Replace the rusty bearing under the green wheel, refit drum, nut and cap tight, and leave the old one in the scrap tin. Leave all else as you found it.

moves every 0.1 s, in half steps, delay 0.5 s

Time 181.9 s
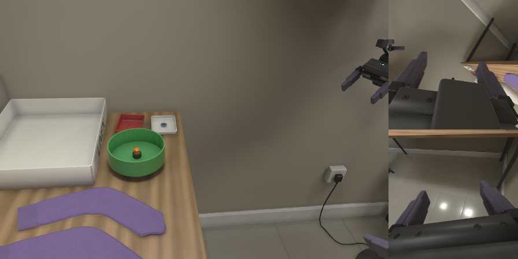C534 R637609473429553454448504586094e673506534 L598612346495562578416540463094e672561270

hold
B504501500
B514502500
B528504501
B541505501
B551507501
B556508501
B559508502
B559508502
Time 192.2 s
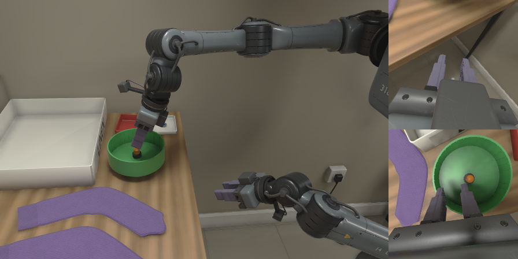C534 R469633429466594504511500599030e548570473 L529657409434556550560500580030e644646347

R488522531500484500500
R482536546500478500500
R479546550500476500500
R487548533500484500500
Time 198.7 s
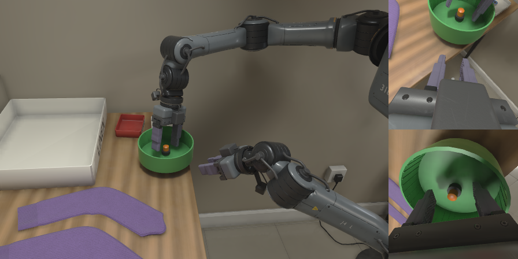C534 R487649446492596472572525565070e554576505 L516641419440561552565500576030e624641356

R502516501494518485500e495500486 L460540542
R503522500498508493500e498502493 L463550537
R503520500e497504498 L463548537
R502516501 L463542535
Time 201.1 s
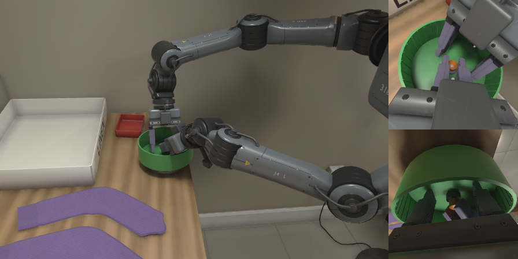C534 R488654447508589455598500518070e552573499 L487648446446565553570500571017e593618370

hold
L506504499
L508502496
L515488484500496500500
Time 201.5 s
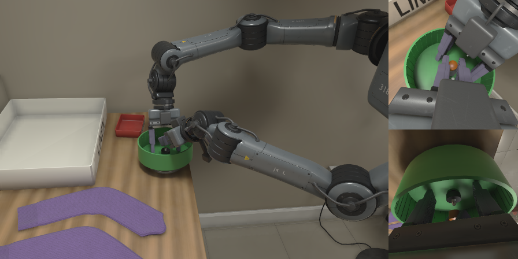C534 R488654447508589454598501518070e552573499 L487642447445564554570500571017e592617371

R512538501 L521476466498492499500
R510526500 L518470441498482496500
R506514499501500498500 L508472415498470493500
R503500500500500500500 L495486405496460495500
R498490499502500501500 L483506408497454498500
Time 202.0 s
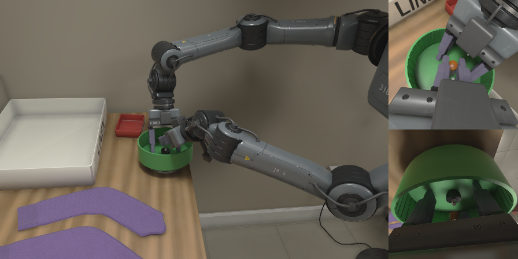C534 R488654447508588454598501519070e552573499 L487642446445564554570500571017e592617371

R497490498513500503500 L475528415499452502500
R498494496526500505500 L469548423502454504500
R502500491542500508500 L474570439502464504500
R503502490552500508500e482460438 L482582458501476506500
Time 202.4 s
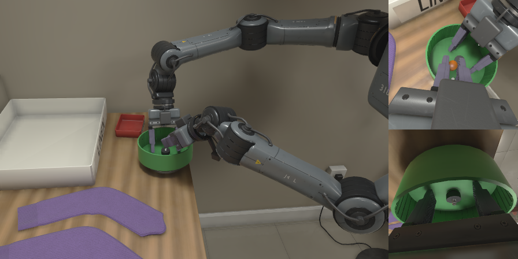C534 R488654447508589454598500519070e552573498 L490636434440566545560499580017e596623366

R503502492549500508500e484456432 L492572478500488503500
R501500496538502507471e489466439 L496556492
R500502500522514502500 L499538502500500500500
R499504502507534501500e498490483 L502528504
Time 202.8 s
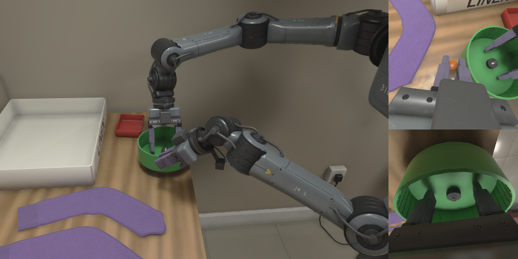C534 R488652447506593463598501518070e551570497 L485641415428566521528500596017e598626356

R500506503503564500500
R500500500500590500500e501498498 L502506501
R501502498498602499500e500498500
R502500501500604500500
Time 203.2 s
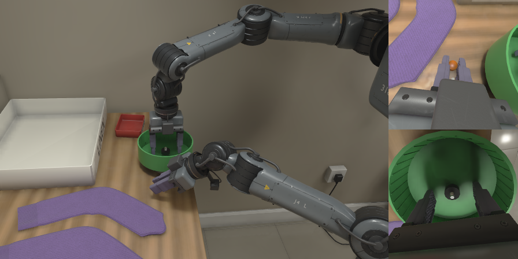C534 R488653445500600497598500518070e548562484 L483656409425565513517500599017e600626352

R502500501500604500500e500502503
R502502501500604500500e500494500
R500500500500604500500e501496498
R501502498500596500500e498498499
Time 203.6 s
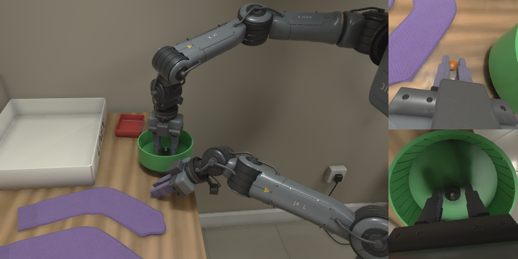C534 R488653445500600500596500473041e548562481 L483659409425564513517500598017e600627352

R500500500500560500500
hold
hold
hold
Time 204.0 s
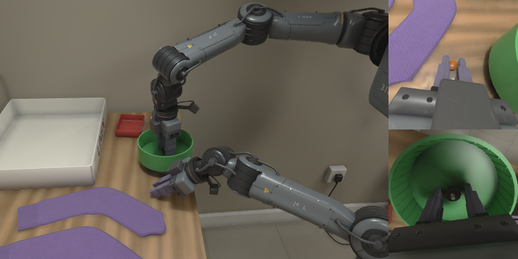C534 R488653445500600500548500412041e548562481 L483659409425564513517500598017e600627352

R502506501500490500500 L500506500500500500515
R502508501500482500500
R500510500500480500500
R499508502499482502500
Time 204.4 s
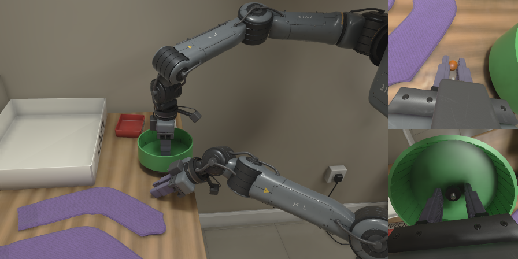C534 R488653445500600500504500400041e548561481 L483659409425564513517500599017e600627352

R500506500499488502500
hold
hold
R500502497500500500460
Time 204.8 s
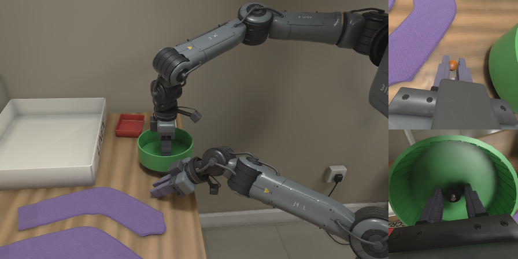C534 R488654445500600500510500401041e548562481 L483659409424564513517500599017e600627352

hold
L499506492
hold
hold
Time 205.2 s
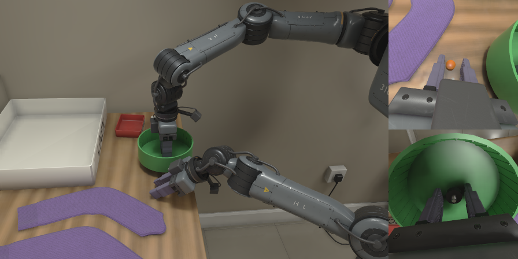C534 R488655446499600500519500402041e548562482 L483659410424564514518499598031e600627352

hold
L501502493
L501486493
L504466495
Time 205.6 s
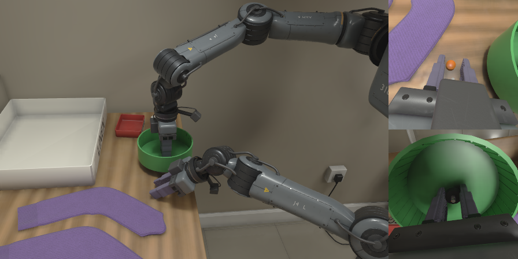C534 R488655445499600500520500402026e548562482 L483659410424564514518499598031e600627352

L529456505501510498500
R501502498 L561464509501522498500
L584480509502528501500
L595492511502530504500e565540465
L599500513504530505500
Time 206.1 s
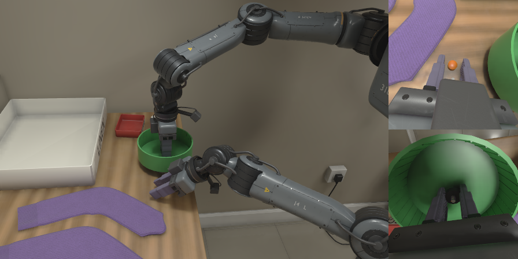C534 R488655445499600500519500402026e548562482 L483657409425564513517500599032e600627352

L599500513504532508500
L596500514504530508500
L591500513504528508500
L570500511502522507500
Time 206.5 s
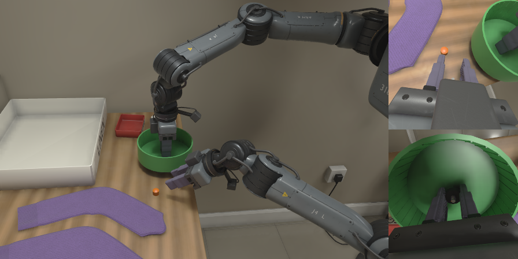C534 R488655445499600500519500402026e548562482 L497651411428564526533499594032e608633348

L547498508504516505500
L524498506
hold
hold
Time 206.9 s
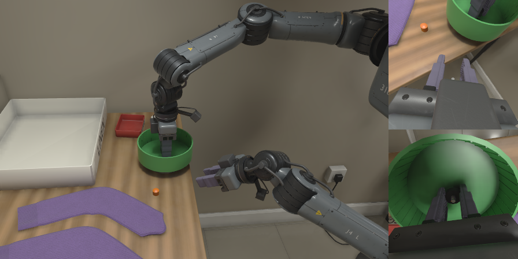C534 R488655445499600500519500402026e548562482 L518650414432559543553499585032e623640341

hold
hold
R504512501
R506522502
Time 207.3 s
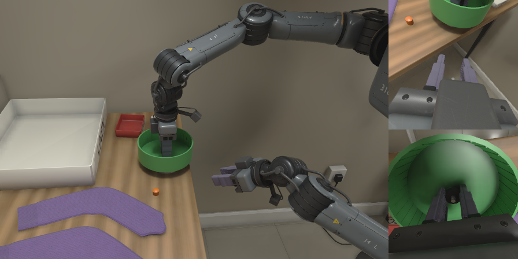C534 R488655445499600500519500402026e548562482 L527650416434556551561500579032e631642337

R509534502
R510542503501498498500
R510544503501490498500
R510544503501478498500
R513544503503470500500
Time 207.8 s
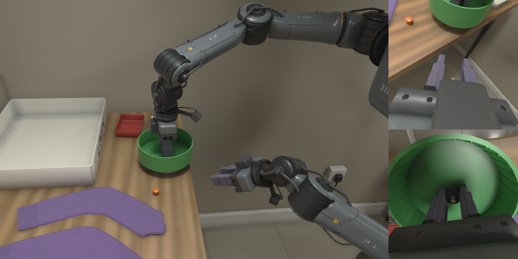C534 R488655445499600499519500402026e548562482 L527650416434556551561500579032e631642337

R513544503503464500500
R513544503501460498500
R513544503501462498500
R513544503501474498500
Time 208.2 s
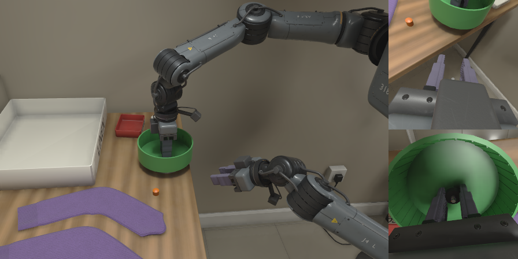C534 R488655445499600499524499403026e548562483 L526650416434556551561500579032e631642337

hold
hold
R512536501501480498500
R509528502501464498500e497500490
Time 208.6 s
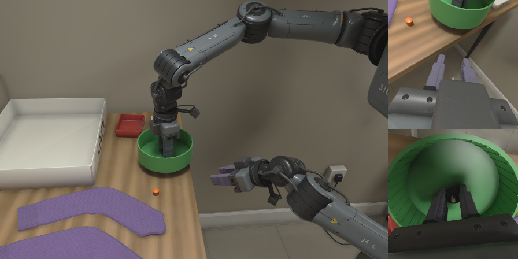C534 R488655445499600499550500413025e548561482 L526650416434556551561500579032e631642337

R507522501503460500500
R506514502503456500500
R504514501500434500500
R504514501500412500500
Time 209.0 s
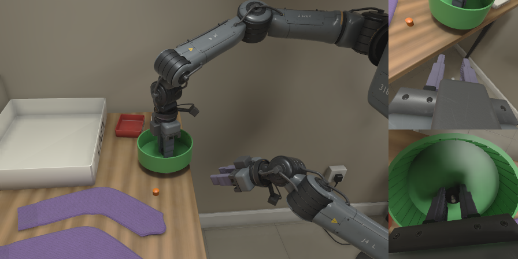C534 R488655445500600499555500416025e548560482 L526650416434556551561500579032e631642337

R504514501502402501500e500502497
R504514501502398501500e499508502
R504514501502398501500e501506496
R504514501502400501500e500504497
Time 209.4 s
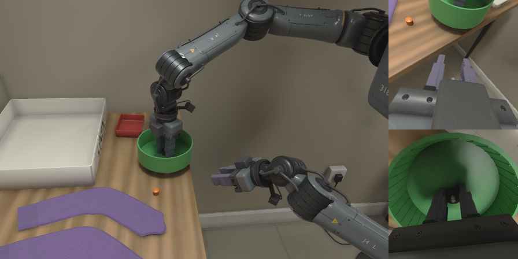C534 R488655445500600499579500439025e548558481 L527650416434556551561500579032e631642337

R504514501502400501500e499508502
R506514502502398501500e499508504
R507514501502398501500e499506504
R507514501502400501500e499506504
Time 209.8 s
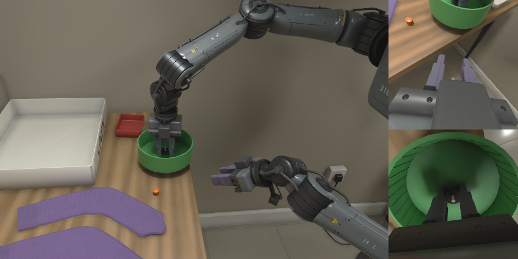C534 R488655445500600499600500507025e548557480 L526650416434556551561500579032e631642337

R507514501500400500500e500502500
R507514501500400500500e501504498
R506514502500400500500e499510504
R506514502500398500500e500510503
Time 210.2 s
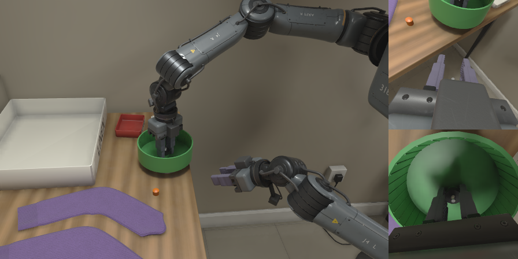C534 R488655445500600500568500574025e548557480 L526650416434556551561500579032e631642337

R506514502500398500500e499508504
R506514502500400500500e499506504
R506514502500400500500e498506506
R506514502500400500500e499504504
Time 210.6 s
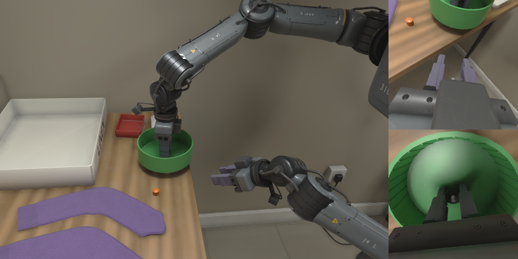C534 R488655445500600500499500600025e548556479 L526650416434556551561500579032e631642337

R506514502500400500500e499504504
R506514502500400500500e499508504
R506514502500398500500e499506504
R506514502500406500500e501500498
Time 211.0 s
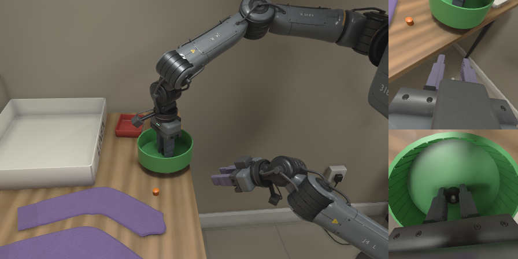C534 R488655445500600500431500572025e548557480 L526650416434556551561500579032e631642337

R506514502500442500500e501502498
R506514502500478500500
hold
hold
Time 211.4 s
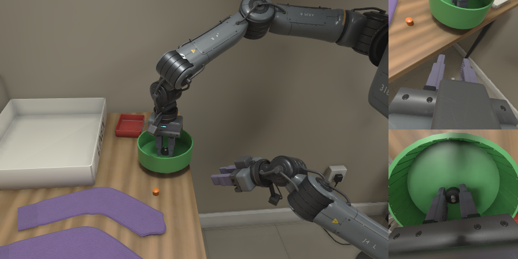C534 R488655445500600500400500505025e548557480 L526650416434556551561500579032e631642337

R504506501
R502500501500500500514
R500498500
hold
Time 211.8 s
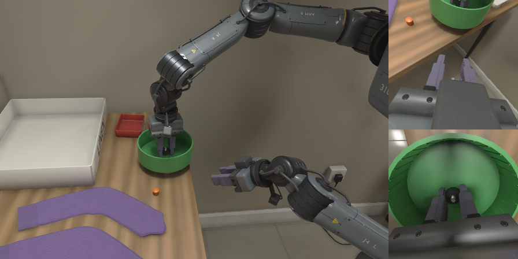C534 R488655445500600500405500470025e548556480 L526650416434556551561500579032e631642337

hold
hold
hold
R500500500500508500500
R500500500500544500500
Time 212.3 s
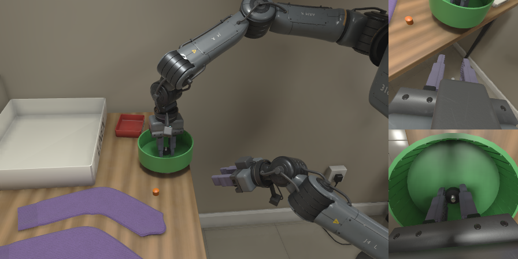C534 R488655445500600500405500470026e548556479 L527650416435556551561500579032e631642337

R500500500500584500500
R500502500498602499500
R500500500498604499500
R502500501500606500500
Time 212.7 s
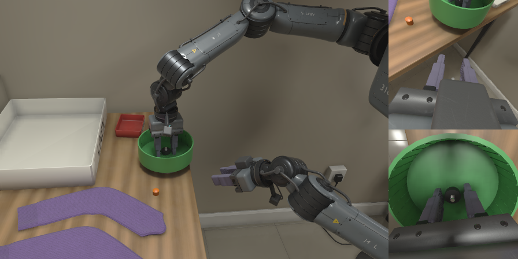C534 R488655445500600500405500470039e548556479 L527650416434556551561500579032e631642337

R500500500500606500500
R499502502500604500500e499512502
R500502500500604500500e500500500
R501500498500606500500
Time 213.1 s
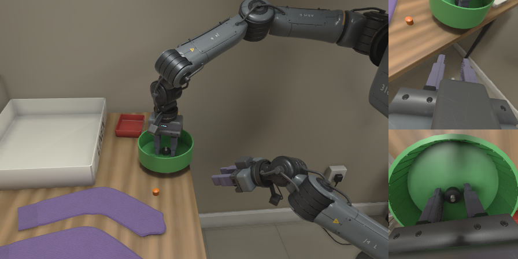C534 R488655445500600500403500523039e548559480 L527650416434556551561500579032e631642337

R500500500500606500500e500500500
R500502500500606500500
R500498500500606500500e500498500
R500500500498606499500e498490499
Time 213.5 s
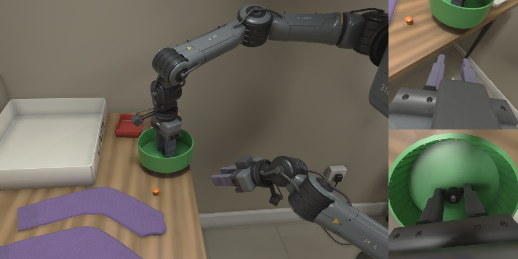C534 R488655445500600500449500586039e548563482 L527650416434556551561500579032e631642337

R500500500498606499500
R500500500500606500500e500502500
R500502500501604498500e500496497
R500498497500604500500 Le498500496
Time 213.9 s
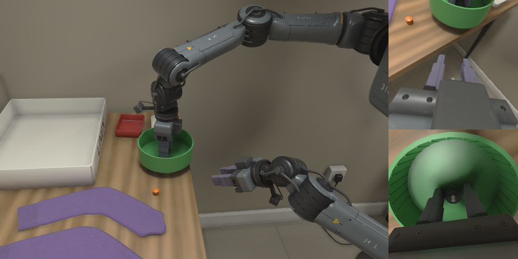C534 R488655445499600500526500596039e548564482 L527650416434556551561500579032e631641337

R502500501500606500500e499500502
R499500502500608500500
R502506501498606499500e502506501
R500500500500606500500e500496500 Le499502502
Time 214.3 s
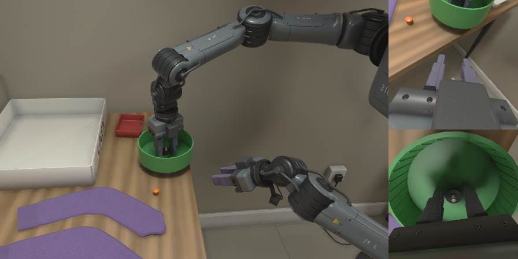C534 R488655445500600500588500547039e548563482 L527650416434556551561500579032e631642337

R499498502500606500500e497496500
R501500498500604500500
R500498500500606500500e500500500
R500502500498606499500
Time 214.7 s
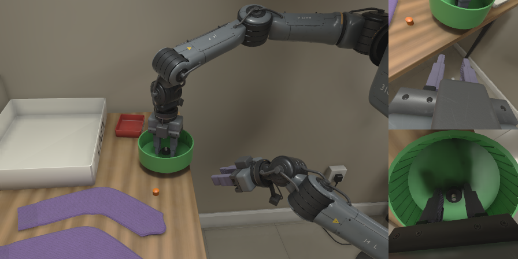C534 R488655445500600500595500470039e548564481 L527650416434556551561500579032e631641336

R500498500498598499500
R500500500500560500500
R500502500500520500500
hold
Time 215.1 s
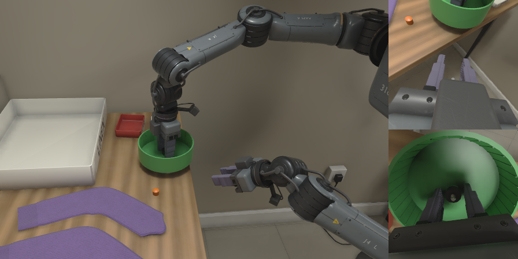C534 R488654445499600500544500410039e548564482 L527650416434556551561500579032e631642336

R500500500500500500500
hold
hold
R500498500
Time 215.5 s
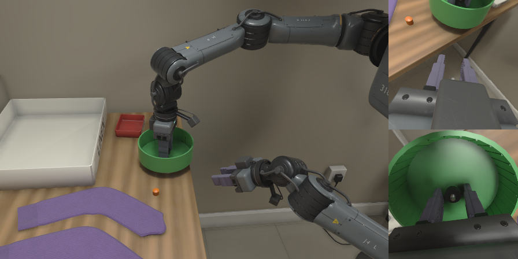C534 R488655445500600500480500402039e548566482 L527650416434556551561500579032e631642336

R502496501500500500461
hold
R500500500
hold
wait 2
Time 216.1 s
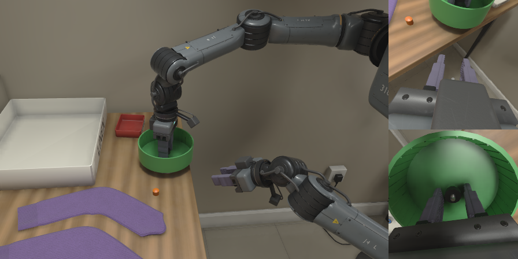C534 R488655445500600500478500402039e548566482 L527650416434556551561500579032e631642336

R500500500502498501500
R501504498502484501500e503490500
R503506500500466500500
R502506501500436500500
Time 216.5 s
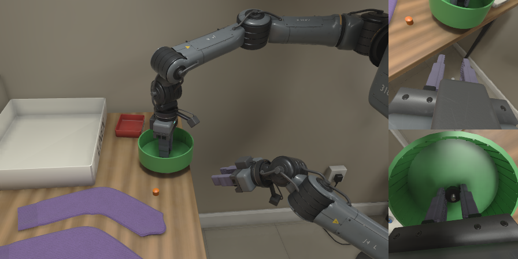C534 R488654445500600500478500402027e548566482 L527650416434556551561500579032e631642336

R502506501501410498500
R502506501503400500500
R502506501502396501500
R502506501500396500500e501478496
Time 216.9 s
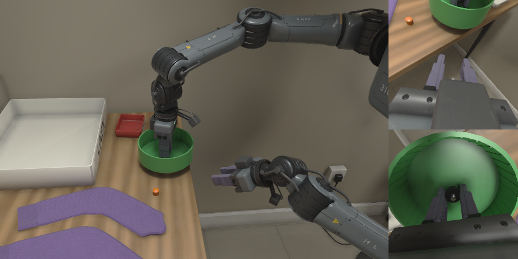C534 R488654445499600500487500401027e548565482 L527650416434556551561500579032e631642336

R502506501502396501500
R502506501502396501500
R502506501503398500500
R502506501502396501500e501496496
